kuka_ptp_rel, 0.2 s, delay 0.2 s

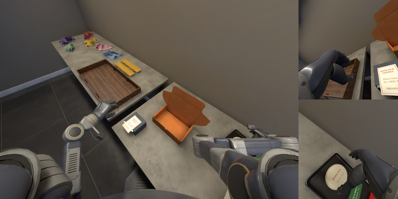R joints 23 32 67 88 -3 -73 -46, 298 -617 893, 0 0 -100, 68 -73 0, 96, tips 15 -16 121, 21 110 122, 4 111 124, -12 111 119, -28 108 100. L joints -33 -20 52 119 66 -51 -52, 437 210 1004, 51 -24 -83, -74 37 -56, 30, tips 15 -24 125, 21 -69 126, 3 -69 125, -12 -71 121, -28 -72 109. Torso joints 671. Base. Head 0 52. Camera 108 -1 1526, 62 0 -78, 0 -100 0

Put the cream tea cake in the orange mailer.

R: PTP_REL {A1 -1.81, A2 -2.23, A3 2.12, A4 -1.75, A5 2.02, A6 3.27, A7 -0.71}
L: PTP_REL {A1 -0.02, A2 0.03, A3 -0.03, A4 -0.05, A5 -0.05, A6 0.04, A7 -0.01}
L: GRIP(30.0)
